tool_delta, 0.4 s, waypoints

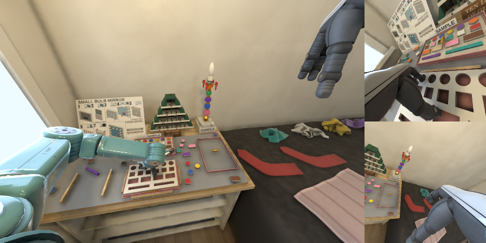R 234 62 231, 0 100 0, 49 0 87, 96, tips 15 -12 123, 21 106 124, 4 106 125. L -172 560 404, 0 100 -3, 81 -2 -58, 50, tips 16 -2 124, 15 -90 125, 6 -45 63. Base. Head 29 33. Camera 1361, 0 54 84, 100 0 0

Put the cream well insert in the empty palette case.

R500500500 L499503502501502500485t500486501i501513501m500500500 B500500500
